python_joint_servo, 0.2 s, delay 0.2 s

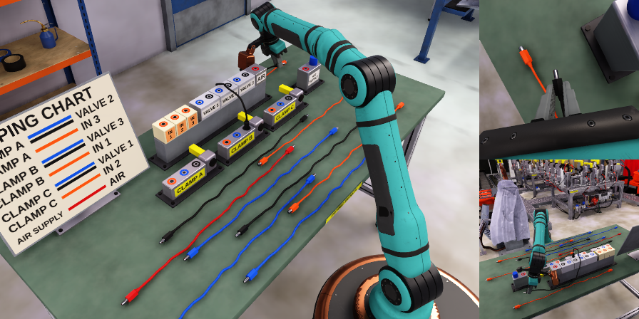R joints 17 30 68 -20 79 -93, 900 -340 59, -6 -33 -94, -98 18 0, 14. Base. Camera -70 816 908, 53 -51 -67, -70 -72 0
arm.servo_j([0.302, 0.530, 1.187, -0.350, 1.385, -1.631])
arm.gripper.move(0.014)
base.move(0.000, 0.000, 0.000)

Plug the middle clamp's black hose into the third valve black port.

arm.servo_j([0.327, 0.474, 1.167, -0.087, 1.507, -1.455])
arm.gripper.move(0.000)
